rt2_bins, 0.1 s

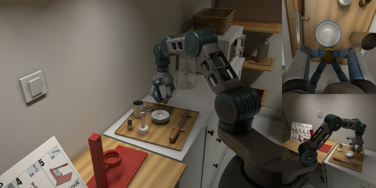R 628 -304 106, 1 0 -100, 89 -46 1, 35, tips 0 -28 155, 27 0 155, 0 26 155, -27 0 155. Camera 20 692 740, 53 -71 -46, -81 -58 -4

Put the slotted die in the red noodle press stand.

0 123 144 137 128 129 143 224 128 128 128 128 128 128 128 128 128 128 128 128
